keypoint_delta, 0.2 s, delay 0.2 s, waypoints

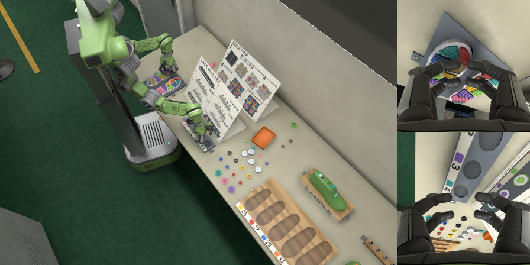R -81 1525 793, 18 98 -10, 47 0 88, 37, tips 18 -26 131, 18 26 131, -18 26 131, -18 -26 130. L -321 1556 1291, -6 98 -19, 95 0 -32, 9, tips 18 12 131, 18 -13 131, -18 -12 130, -18 12 131. Base. Camera 1593, -7 88 48, 100 8 0

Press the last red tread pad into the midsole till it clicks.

R501500500497500495502500503t500500500i500499500m500500500r500500500 L501503501493499501504499498t500498500i500504499m500503499r500497499 B500500500
